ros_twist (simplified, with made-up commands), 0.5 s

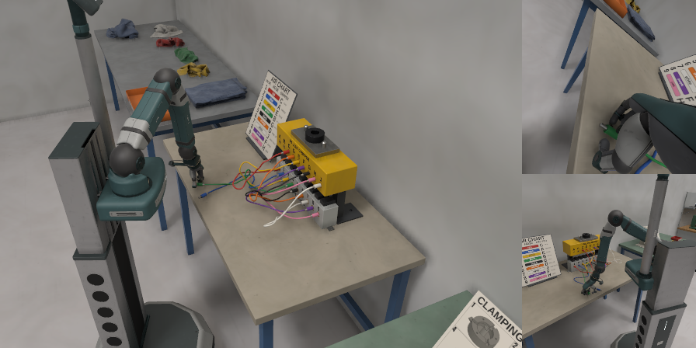R 219 417 824, 3 -23 -97, 22 95 -22, 18, tips 17 24 107, 17 71 107, 6 43 72. Base. Camera 516 -1315 2060, 0 83 -56, 100 0 -1

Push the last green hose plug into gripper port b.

twist: {linear: {x: 0.001, y: 0.009, z: 0.110}, angular: {x: -0.07, y: 0.18, z: -0.35}}
gripper: {position: 0.017}
thumb: {thumb_x: 0.000, thumb_y: 0.000, thumb_z: 0.000}
index: {index_x: -0.002, index_y: -0.003, index_z: 0.000}
middle: {middle_x: 0.000, middle_y: 0.000, middle_z: 0.003}
cmd_vel: {linear: {x: 0.000, y: 0.000}, angular: {z: 0.000}}
